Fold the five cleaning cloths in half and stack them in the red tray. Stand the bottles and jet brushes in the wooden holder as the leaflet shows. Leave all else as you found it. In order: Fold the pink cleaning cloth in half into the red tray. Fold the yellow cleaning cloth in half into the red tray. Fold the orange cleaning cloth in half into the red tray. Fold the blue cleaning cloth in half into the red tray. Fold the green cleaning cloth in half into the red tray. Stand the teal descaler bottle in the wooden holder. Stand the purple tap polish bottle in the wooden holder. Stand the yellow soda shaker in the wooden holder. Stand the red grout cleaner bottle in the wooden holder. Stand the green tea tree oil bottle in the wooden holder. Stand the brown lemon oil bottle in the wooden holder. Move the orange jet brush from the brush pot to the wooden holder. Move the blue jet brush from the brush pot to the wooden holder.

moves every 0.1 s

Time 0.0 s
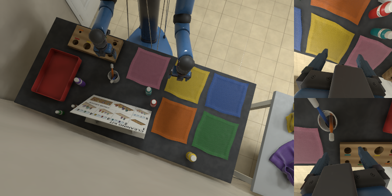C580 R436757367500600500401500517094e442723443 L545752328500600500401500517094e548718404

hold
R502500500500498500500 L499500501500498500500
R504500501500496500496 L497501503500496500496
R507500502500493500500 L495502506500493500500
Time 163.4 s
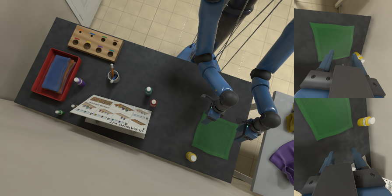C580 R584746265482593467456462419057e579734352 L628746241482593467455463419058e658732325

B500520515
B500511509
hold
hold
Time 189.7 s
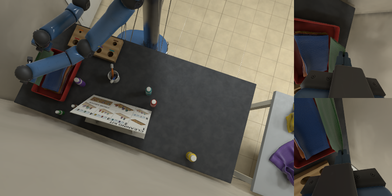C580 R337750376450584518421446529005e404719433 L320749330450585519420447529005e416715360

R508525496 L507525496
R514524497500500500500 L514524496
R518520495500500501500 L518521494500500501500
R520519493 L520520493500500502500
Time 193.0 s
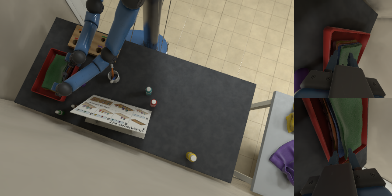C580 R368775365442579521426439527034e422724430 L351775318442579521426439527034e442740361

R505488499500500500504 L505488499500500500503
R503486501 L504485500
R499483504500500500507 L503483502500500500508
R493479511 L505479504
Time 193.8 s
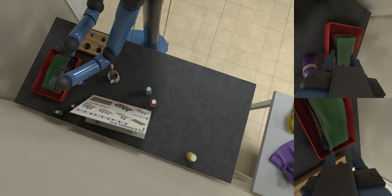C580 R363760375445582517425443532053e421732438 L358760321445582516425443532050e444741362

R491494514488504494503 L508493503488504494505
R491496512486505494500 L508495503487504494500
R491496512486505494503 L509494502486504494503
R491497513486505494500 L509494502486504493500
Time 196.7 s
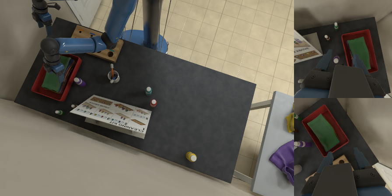C580 R348733397469589467427500569068e410725465 L372730324470589467426500567068e444726377

hold
hold
R500500500
R500499500 L500499499
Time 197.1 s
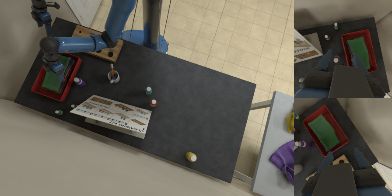C580 R348732397469589467427500569068e411723466 L372729324470589467426500567068e445724377

hold
B500500502
B498499511
B496497526
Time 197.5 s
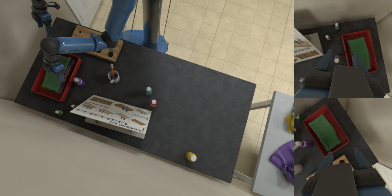C580 R349732395469589467426500568068e411723465 L374729323470589466425500566068e446724377

B494495541
B493494553
B492493562
B491492567
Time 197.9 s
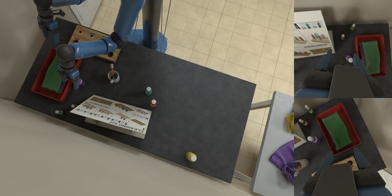C580 R362732379475589463417500555068e412723457 L398729311476589462416500554068e461724376

B490492569
B491492567
B492493562
B493494554
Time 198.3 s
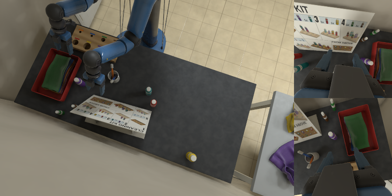C580 R380732363482589459408500539068e416723448 L428729303483589458407500537068e480724379

B494495543
B496497529
B498499514
hold
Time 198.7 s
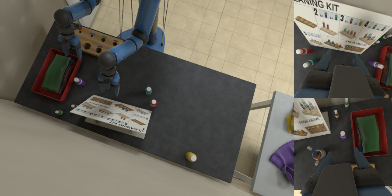C580 R394732354487589457404500528068e418723444 L448729301488589456403500526068e489724381

hold
hold
hold
hold
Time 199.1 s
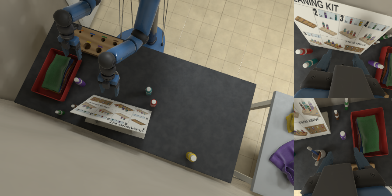C580 R393732354487589457404500528068e418723444 L447729301488589456404500526068e489724381

R500502499 L507502503
R499505497 L514505506
R498508494 L521509509
R498510493 L527512512501500500500
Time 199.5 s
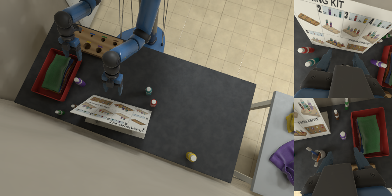C580 R393734353487589457404500528068e418723444 L453731303488589456403500526068e493726384

R498512492501500500500 L532514514
R497513490 L536516515
R497514489 L537517515
R497515490 L537517515501500499500
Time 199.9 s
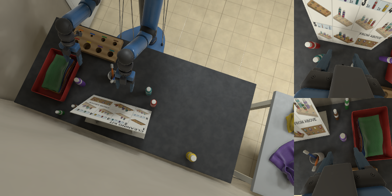C580 R391740348487590458404500528068e418722443 L469738309488589457404500526068e502732395

R496516490501500499500 L537518516
R496517490 L537519515
R496517489 L537519514501499500500
R497517488500500500500 L537520514
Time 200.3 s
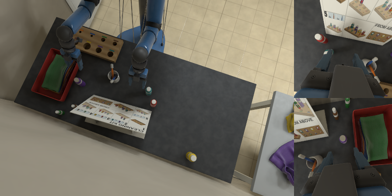C580 R389748344488590459404500528068e417721441 L486747315488590458403500526068e509735407

R497519488 L536522513
R496521488501500500500 L534523511501500499500
R495526485 L527528506
R495531483 L518533499
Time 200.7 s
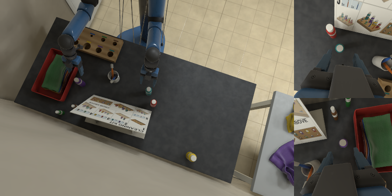C580 R388758338488591460404500528068e416718437 L500758320489591459403500526068e512735417

R495536483 L508536490
R495537483 L500537485
R496533485 L497533485
R497527488 L496528487
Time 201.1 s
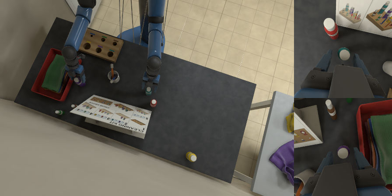C580 R385774330488591460404500528068e414713431 L502774314489591460403500526068e512735417

R498520491 L497520491
R498513494 L498512494
R499506497 L499506497
hold
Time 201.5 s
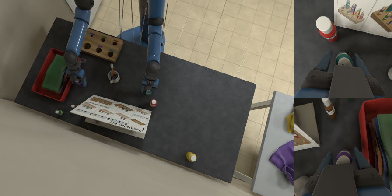C580 R384780327488591460404500528068e412709426 L500781311489591459403500526068e512735414

hold
hold
R500500501500500500492 L500499501500500500492
hold
hold
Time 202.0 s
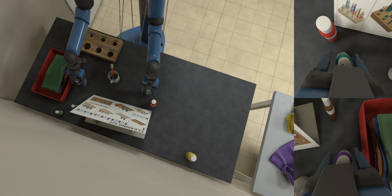C580 R385781327488591460404500528068e413709426 L500780311489591459403500526068e512735415

hold
R500499500500500500492 L500500500500500500492
L500500500500500500492
R500500500500500500492 L500500500500500500492
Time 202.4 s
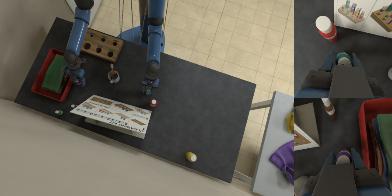C580 R384780327488591460404500528045e412709426 L500781311489591459403500526047e512735415

R500500500 L500500500500500500492
R500500500500500500492 L501500500500500500492
L501499500500500500492
hold
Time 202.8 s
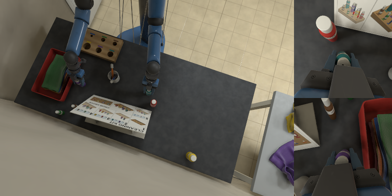C580 R384781327488591460404500528042e412709426 L501781311489591459403500526042e512735414

hold
R500499500500500500492 L500500500500500500492
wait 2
R501493501 L499492501
R502485503 L499484503
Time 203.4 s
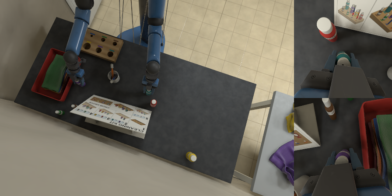C580 R385779328488591460404500528041e413709426 L500778311489591460403500526041e512735414

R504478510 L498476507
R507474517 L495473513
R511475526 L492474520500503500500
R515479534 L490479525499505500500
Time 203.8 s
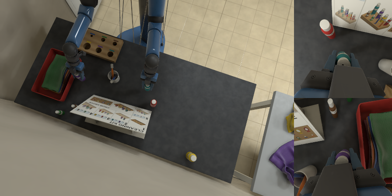C580 R389768336488591460404500528041e416717436 L498768318488591459404500529041e512735418

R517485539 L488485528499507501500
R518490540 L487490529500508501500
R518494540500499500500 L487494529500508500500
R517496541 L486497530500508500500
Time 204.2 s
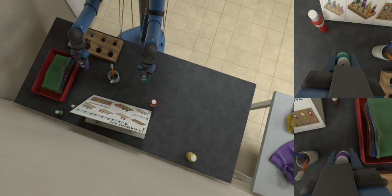C580 R396764352488591459404500527041e421728452 L493764330484590460408500538041e514735428

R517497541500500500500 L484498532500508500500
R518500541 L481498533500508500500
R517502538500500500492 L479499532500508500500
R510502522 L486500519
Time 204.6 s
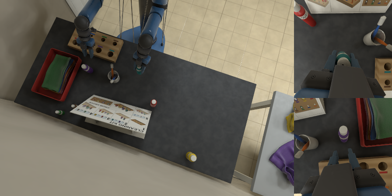C580 R404763370488590459404500527034e426733469 L485763344480590462413501549041e519733440

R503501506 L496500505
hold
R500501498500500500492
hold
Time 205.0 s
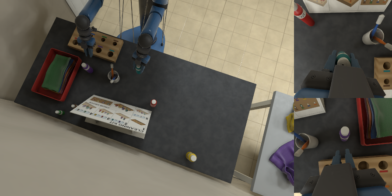C580 R404764371488590459404500527018e426734470 L484764345479590463413500550041e519732441

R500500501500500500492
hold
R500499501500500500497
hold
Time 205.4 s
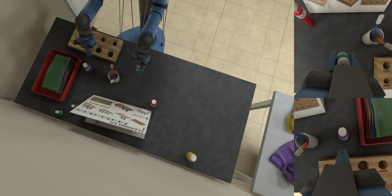C580 R404764371488590459404500527002e426734470 L484763345479590463413500550041e519732441

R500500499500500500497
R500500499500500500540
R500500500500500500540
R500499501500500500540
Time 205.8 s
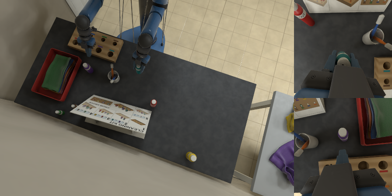C580 R404764371488590459404500527000e426734470 L484764345479590463413500550041e519732441

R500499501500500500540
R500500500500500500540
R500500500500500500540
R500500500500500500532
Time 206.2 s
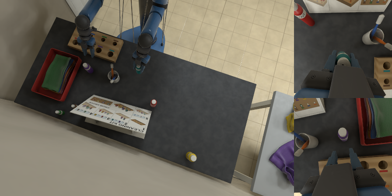C580 R404764371488590459404500527040e426734470 L484764345479590463413500550041e519732441

hold
hold
hold
hold
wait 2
